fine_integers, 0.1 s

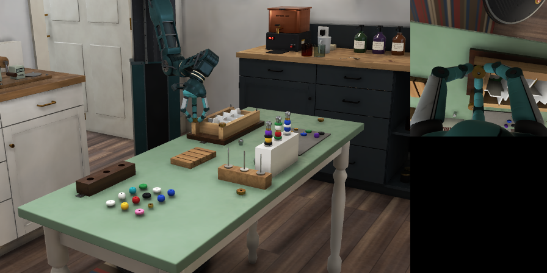R 454 104 82, 1 0 -100, -37 93 -1, 24, tips 0 -21 151, 18 10 152, -17 10 151. Base. Camera 2440 -279 644, -93 20 -30, 21 98 -2
45424,10407,8162,-5884,30802,-72,2389,0,-2082,15121,1774,1024,15192,-1682,971,15129,0,0,0

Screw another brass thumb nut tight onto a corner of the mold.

45334,10422,8171,-10165,29728,-22,2323,0,-2096,15107,1728,940,15140,-1688,917,15100,3,0,-1
